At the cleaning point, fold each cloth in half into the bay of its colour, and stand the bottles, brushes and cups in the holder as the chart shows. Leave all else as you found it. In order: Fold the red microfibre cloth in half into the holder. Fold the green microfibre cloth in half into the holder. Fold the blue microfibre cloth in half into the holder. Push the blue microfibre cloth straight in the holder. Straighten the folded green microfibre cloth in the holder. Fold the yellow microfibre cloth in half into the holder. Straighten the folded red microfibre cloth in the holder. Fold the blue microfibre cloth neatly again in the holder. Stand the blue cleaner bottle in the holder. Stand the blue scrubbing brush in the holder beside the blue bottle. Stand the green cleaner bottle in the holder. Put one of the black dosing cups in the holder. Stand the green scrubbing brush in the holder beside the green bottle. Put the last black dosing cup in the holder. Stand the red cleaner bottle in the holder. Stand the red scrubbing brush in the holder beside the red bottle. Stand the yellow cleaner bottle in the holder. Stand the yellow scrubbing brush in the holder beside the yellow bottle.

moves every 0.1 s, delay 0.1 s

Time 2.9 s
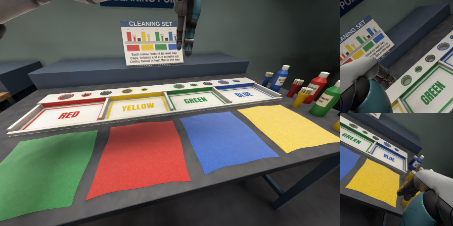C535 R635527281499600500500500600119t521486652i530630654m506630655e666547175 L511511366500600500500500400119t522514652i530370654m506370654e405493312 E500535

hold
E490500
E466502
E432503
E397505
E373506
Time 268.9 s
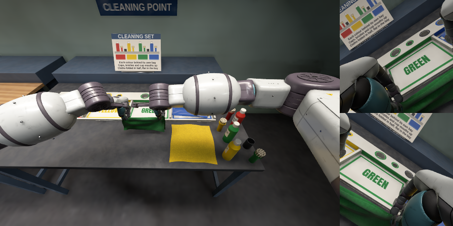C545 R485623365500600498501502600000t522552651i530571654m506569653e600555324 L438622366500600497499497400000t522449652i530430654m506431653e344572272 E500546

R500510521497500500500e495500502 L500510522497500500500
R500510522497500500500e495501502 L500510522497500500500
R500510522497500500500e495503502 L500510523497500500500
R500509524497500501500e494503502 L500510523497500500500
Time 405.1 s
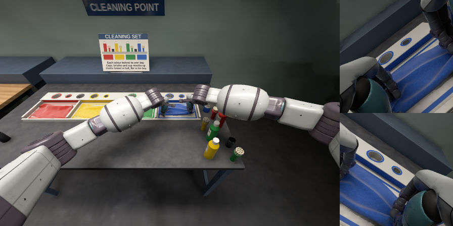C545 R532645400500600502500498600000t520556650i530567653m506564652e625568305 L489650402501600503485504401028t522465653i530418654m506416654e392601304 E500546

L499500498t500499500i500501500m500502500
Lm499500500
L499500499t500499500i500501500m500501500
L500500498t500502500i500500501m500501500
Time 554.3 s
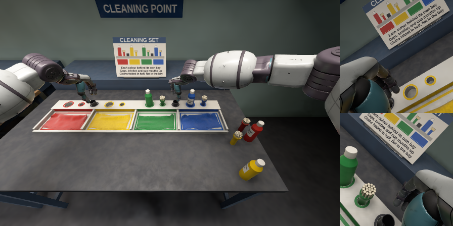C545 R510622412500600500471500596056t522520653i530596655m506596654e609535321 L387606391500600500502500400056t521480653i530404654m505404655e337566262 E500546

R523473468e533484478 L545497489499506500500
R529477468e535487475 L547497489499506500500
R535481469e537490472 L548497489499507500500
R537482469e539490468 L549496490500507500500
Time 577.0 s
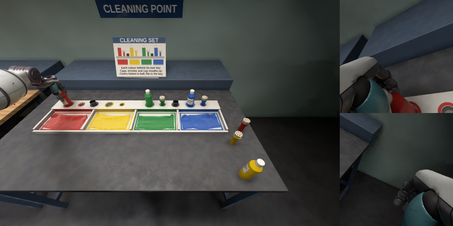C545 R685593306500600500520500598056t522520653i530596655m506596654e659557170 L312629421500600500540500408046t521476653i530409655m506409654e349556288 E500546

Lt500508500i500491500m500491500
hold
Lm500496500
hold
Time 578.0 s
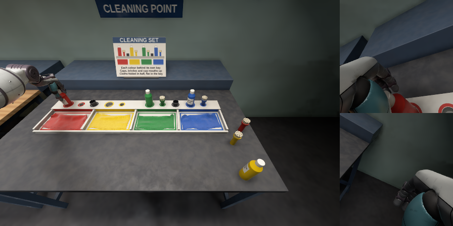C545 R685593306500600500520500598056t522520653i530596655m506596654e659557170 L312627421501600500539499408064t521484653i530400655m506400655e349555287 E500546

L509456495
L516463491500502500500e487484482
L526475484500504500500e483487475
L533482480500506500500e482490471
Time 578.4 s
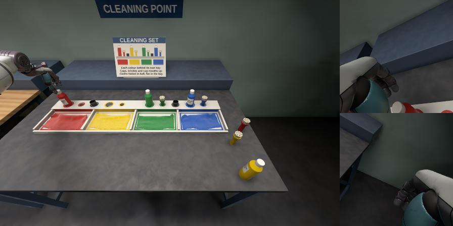C545 R685593306500600500520500598056t522520653i530596655m506596654e659557170 L315609419500600500537500407064t521484653i530400655m506400655e345549283 E500546

L541491477500507500500e483495472
L545495477500507499500e485496473
L549498478499507499500e488496476
L549499481499508499500
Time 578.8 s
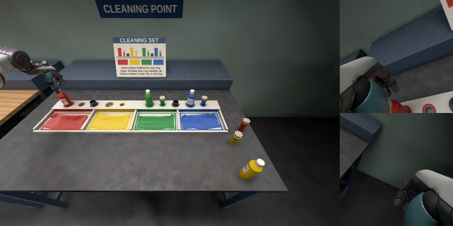C545 R685593306500600500520500598056t522520653i530596655m506596654e659557170 L330604411499600501529501404064t521484653i530400655m506400655e338546271 E500546

L551499483499508499500
L551500484499508499500
L552501484499508499500
L551501485499508499500
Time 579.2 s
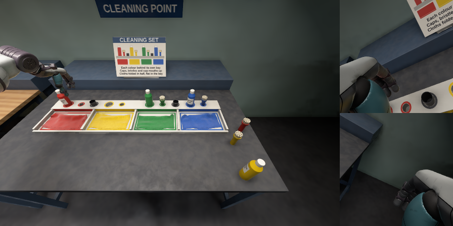C545 R685593306500600500520500598056t522520653i530596655m506596654e659557170 L350603403499600500519501402064t521484653i530400655m506400655e335545265 E500546

L551501484499509499500e499498497
L551501485500509499500e499498497
L551500485500508499500e500498500
L551502484499508499500e501500503
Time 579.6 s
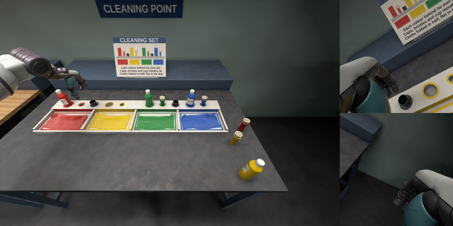C545 R685593306500600500520500598056t522520653i530596655m506596654e659557170 L371603397499600501508501400064t521484653i530400655m506400655e334545263 E500546

L551499485499508499500
L551500485499508499500
L551500484500508499500
L551500484500508499500
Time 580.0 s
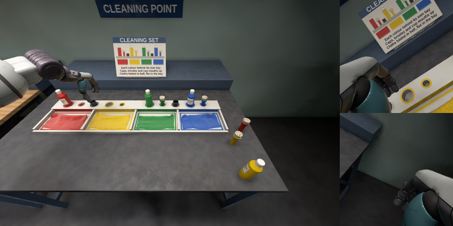C545 R685593306500600500520500598056t522520653i530596655m506596654e659557170 L391603390500600500497500400064t521484653i530400655m506400655e334545264 E500546

L550500485500508499500e505501511
L551501487499508500500e507499516
L552501490499508500500
L553501492499508499500
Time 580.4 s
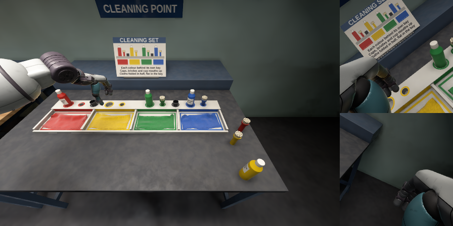C545 R685593306500600500520500598056t522520653i530596655m506596654e659557170 L411603384500600500486500401064t521484653i530400655m506400655e336546268 E500546

L552501494500508499500
L552501494500508500500
L552502494500508500500e516503527
L553502495500508499500e519503529
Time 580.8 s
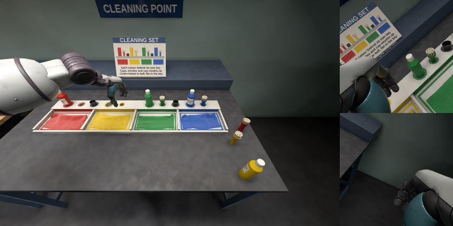C545 R685593306500600500520500598056t522520653i530596655m506596654e659557170 L432604381500600500475500403064t521484653i530400655m506400655e341548277 E500546

L553501495500507499500e520503529
L553502495500507500500e521504530
L553501495500508500500
L553501495500508500500
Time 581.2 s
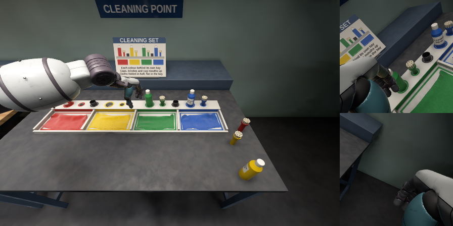C545 R685593306500600500520500598056t522520653i530596655m506596654e659557170 L454604379500600500465500406064t521484653i530400655m506400655e349549289 E500546

L553500495500508499500
L553501494500508499500e528504529
L552502495500507500500e529503529
L553501495501507500500e532503529
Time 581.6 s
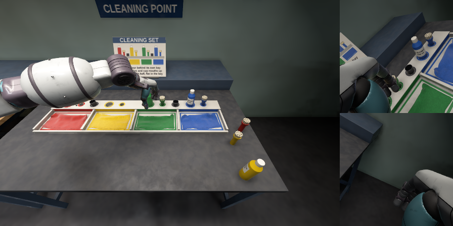C545 R685593306500600500520500598056t522520653i530596655m506596654e659557170 L475605377501600499455500411064t521484653i530400655m506400655e360552301 E500546

L553502494500508500500e533505528
L553501494500508500500i500501500m500501500e534504527
L552502495500508500500e535504526
L552501495500507499500e537503525
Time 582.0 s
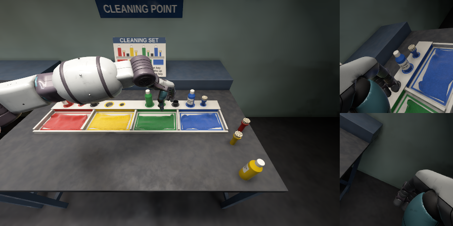C545 R685593306500600500520500598056t522520653i530596655m506596654e659557170 L496606375500600499446499416064t521484653i530400655m506400655e374553313 E500546

L553501495500507499500e537504523
L553501494501508499500e539503522
L553501494501508500500t500499500e541503521
L552501495500508500500e541504519
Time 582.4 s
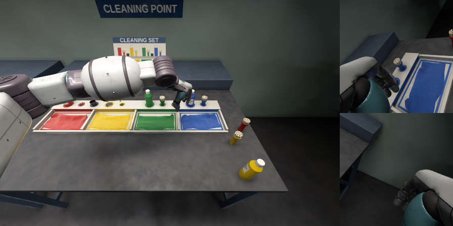C545 R685593306500600500520500598056t522520653i530596655m506596654e659557170 L517606372500600500437500422063t521484653i530401655m506400655e389554323 E500546

L553501495500507499500e543503518
L553502495500507499500e543502516
L552502494501507500500e544502515
L552501494501508500500e545502513
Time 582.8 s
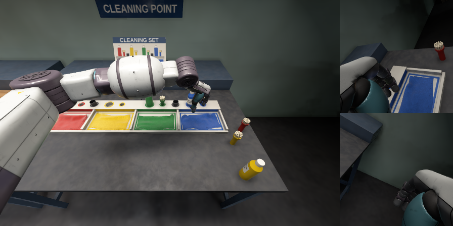C545 R685593306500600500520500598056t522520653i530596655m506596654e659557170 L539607370500600499430500429063t521484653i530401655m506400655e407555330 E500546

L553501494501508499500e545502511
L553500495500508499500e546501509
L552503495500507499500i500501500m500501500e547502507
L552504495500507500500e547503505
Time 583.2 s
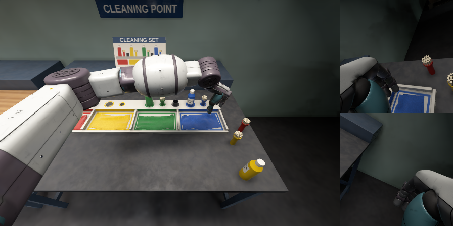C545 R685593306500600500520500598056t522520653i530596655m506596654e659557170 L560607368500600500422500437063t521483653i530401655m506400655e426555335 E500546

L552506495501507499500e547503503
L552507495501507499500
L552509496501506499500
L552509497500506499500
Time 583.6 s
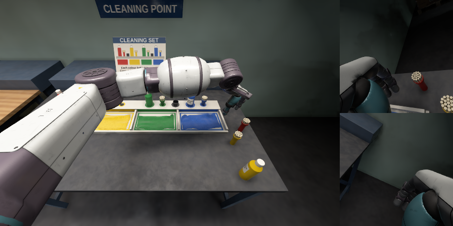C545 R685593306500600500520500598056t522520653i530596655m506596654e659557170 L581609366500600499416500445062t521483653i530401655m506401655e445556336 E500546

L552510497501506499500t500499500e550504495
L550510497501506499500e548502493
L541508497501505500500
L530506498501503499500
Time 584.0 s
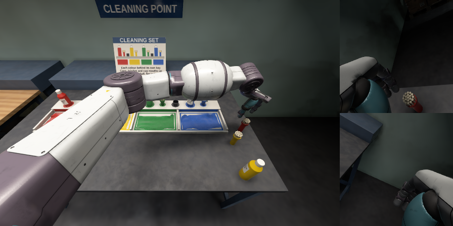C545 R685593306500600500520500598056t522520653i530596655m506596654e659557170 L602613364500600499412500453061t521483653i530401655m506401655e466558334 E500546

L516503499
hold
hold
L499500500500500500500
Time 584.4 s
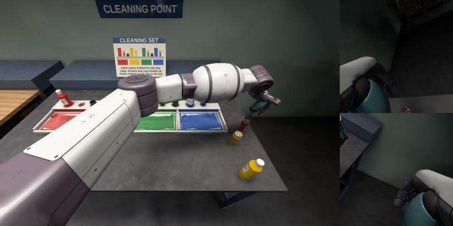C545 R685594306500600500520500598056t522520653i530596655m506596654e659557170 L610615364500600500411500455061t521483653i530401655m506401655e474559332 E500546

L500500500
hold
L500501501
L500503502
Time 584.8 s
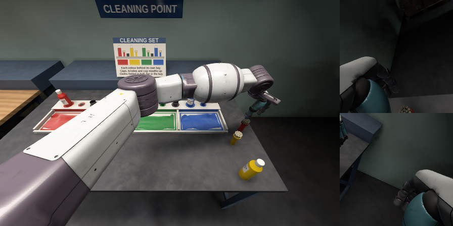C545 R685594306500600500520500598056t522520653i530596655m506596654e659557170 L610615364500600500411500455061t521483653i530401655m506401655e474559332 E500546

L500505503
L501505503
L501506502
L501506502
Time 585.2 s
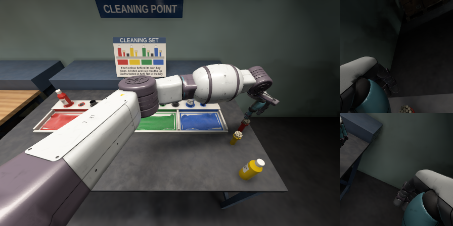C545 R685594306500600500520500598056t522520653i530596655m506596654e659557170 L610617365500600500411500455061t521483653i530401655m506401655e474560331 E500546

L501506502
L501505502
L500506502
L500506502
